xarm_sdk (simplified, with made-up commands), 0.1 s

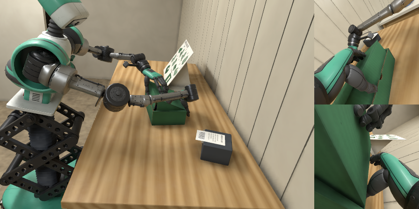R 699 -33 51, 30 32 -90, -13 95 29, 96, tips 15 -11 123, 21 107 124, 4 107 125, -12 107 122, -28 105 102. L 538 -13 110, 19 -35 -92, -56 73 -39, 94, tips 15 5 124, 21 -105 124, 4 -104 125, -13 -104 122, -28 -102 104. Base. Camera 357 -1090 589, 16 88 -44, 99 -14 9
right.set_servo_cartesian([698.9, -33.2, 50.6, 161.8, 18.9, -178.0])
right.set_gripper_position(850)
right.move_thumb(15.1, -10.6, 122.7)
right.move_index(20.9, 106.8, 123.8)
right.move_middle(3.9, 106.7, 125.4)
right.move_ring(-12.4, 106.6, 122.0)
right.move_little(-28.4, 104.8, 102.0)
left.set_servo_cartesian([537.5, -13.0, 110.2, -156.9, -3.4, -144.3])
left.set_gripper_position(836)
left.move_thumb(15.0, 4.9, 123.7)
left.move_index(20.9, -105.2, 124.3)
left.move_middle(4.2, -103.8, 125.4)
left.move_ring(-12.7, -104.4, 121.9)
left.move_little(-27.9, -101.8, 103.7)
base.move(0.0, 0.0, 0.0)

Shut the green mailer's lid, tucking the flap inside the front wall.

right.set_servo_cartesian([699.3, -33.3, 49.9, 161.9, 18.9, -178.0])
right.move_thumb(16.1, -8.1, 123.7)
right.move_index(21.1, 105.9, 124.3)
right.move_ring(-12.4, 105.8, 122.0)
right.move_little(-28.1, 104.2, 102.4)
left.set_servo_cartesian([537.2, -10.9, 106.4, -160.1, -2.7, -145.4])
left.set_gripper_position(708)
left.move_thumb(11.2, 4.9, 123.7)
left.move_index(20.9, -98.9, 126.1)
left.move_little(-28.0, -103.6, 103.0)
base.move(0.1, 0.0, 0.0)
